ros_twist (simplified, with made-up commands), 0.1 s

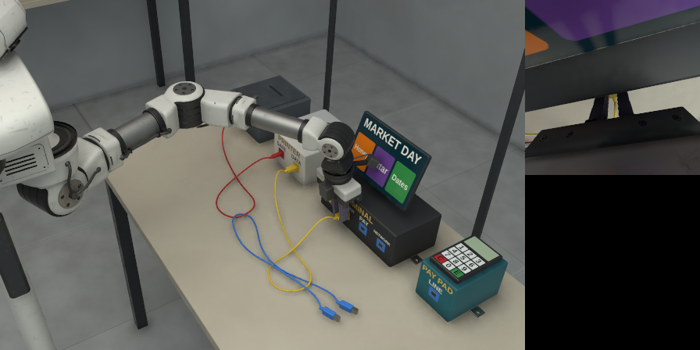R 829 -186 50, 15 0 -99, -2 -100 0, 16. Base. Camera 104 -1010 1006, 41 67 -61, 85 -53 0

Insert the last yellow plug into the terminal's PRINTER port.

twist: {linear: {x: 0.000, y: 0.000, z: 0.000}, angular: {x: 0.00, y: 0.00, z: 0.00}}
gripper: {position: 0.030}
cmd_vel: {linear: {x: 0.000, y: 0.000}, angular: {z: 0.00}}
